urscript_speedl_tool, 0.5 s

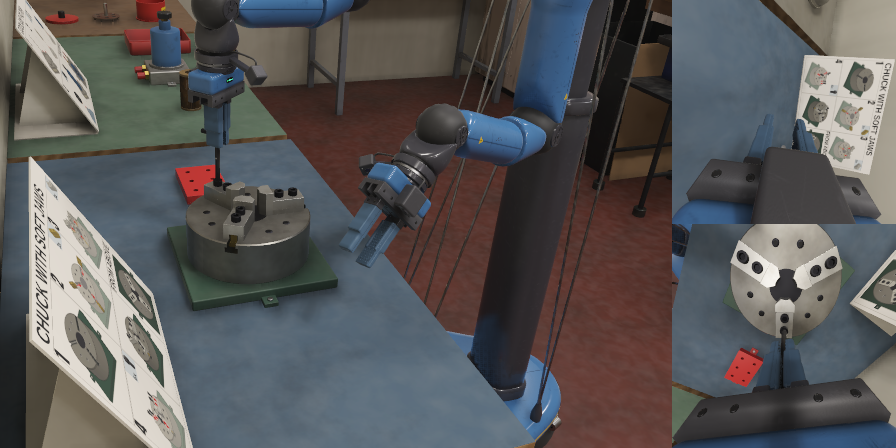R -174 470 1124, 0 100 0, -44 0 -90, 7. L 65 519 858, -52 64 -56, -67 -72 -19, 30. Base. Camera 685, 3 49 87, 100 -6 0

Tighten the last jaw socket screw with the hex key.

speedl(in_tool([-0.001, 0.002, 0.000, 0.00, 0.01, 0.28]), a=5) # right
rq_move(255) # right
speedl(in_tool([0.000, 0.000, 0.000, 0.00, 0.00, 0.00]), a=5) # left
rq_move(174) # left
set_base([0.000, 0.000, 0.000])
